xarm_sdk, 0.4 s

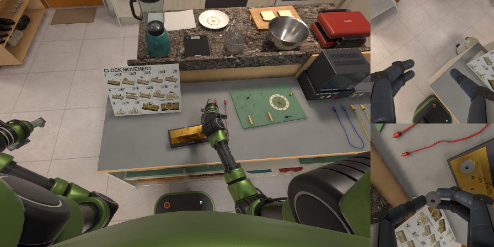R 569 -150 143, 48 7 -88, -85 28 -44, 15, tips 0 -17 128, 12 15 130, -12 15 130. L 388 535 396, 39 38 -84, 70 -71 0, 67, tips 0 43 145, 12 -41 147, -12 -41 147. Base. Camera 95 -5 983, 44 -3 -90, -7 -100 0
right.set_servo_cartesian([569.3, -149.7, 143.1, -153.2, 10.8, -102.6])
right.set_gripper_position(99)
right.move_thumb(0.0, -17.3, 128.4)
right.move_index(11.5, 14.5, 129.9)
right.move_middle(-11.5, 14.5, 130.2)
left.set_servo_cartesian([388.4, 534.7, 395.6, 179.9, -33.0, 44.8])
left.set_gripper_position(450)
left.move_thumb(0.0, 42.6, 145.1)
left.move_index(11.5, -41.4, 146.5)
left.move_middle(-11.5, -41.1, 146.7)
base.move(0.0, 0.0, 0.0)

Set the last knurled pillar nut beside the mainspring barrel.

right.set_servo_cartesian([519.1, -64.6, 146.4, -162.1, 5.0, -90.5])
right.set_gripper_position(0)
right.move_thumb(0.0, -11.8, 125.4)
right.move_index(11.5, 10.2, 128.0)
right.move_middle(-11.5, 8.9, 127.4)
left.set_servo_cartesian([388.2, 535.7, 395.3, 179.9, -33.0, 44.8])
left.set_gripper_position(448)
left.move_thumb(0.0, 42.4, 145.1)
left.move_index(11.5, -41.0, 146.5)
left.move_middle(-11.5, -41.3, 146.5)
base.move(0.0, 0.4, 0.0)
